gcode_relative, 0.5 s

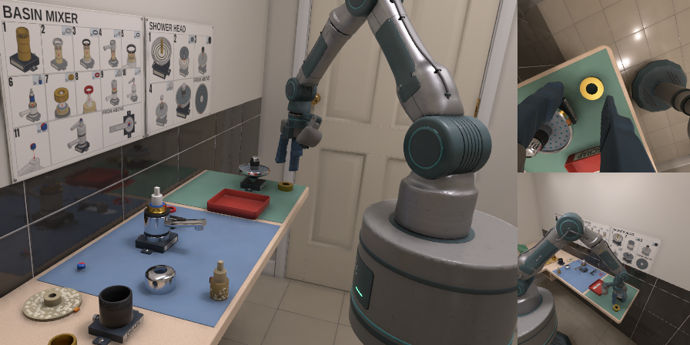R 302 -485 86, 1 1 -100, -57 82 0, 60. Base. Camera 396 844 472, 1 -95 -30, -100 -3 7

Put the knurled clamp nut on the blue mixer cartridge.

G91 G1 X-0.1 Y-0.6 Z-21.4
